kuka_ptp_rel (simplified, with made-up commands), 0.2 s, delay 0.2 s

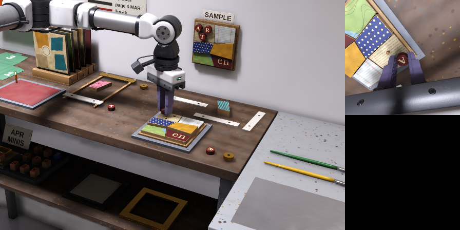R joints -19 87 92 93 93 87 124, 728 -251 40, 0 -1 -100, 29 96 -1, 21. Torso joints 622. Camera -239 -882 592, 76 48 -44, 55 -83 5

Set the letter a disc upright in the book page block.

PTP_REL {A1 0.00, A2 -0.06, A3 0.08, A4 -0.06, A5 0.06, A6 -0.08, A7 0.04}
GRIP(0.2)
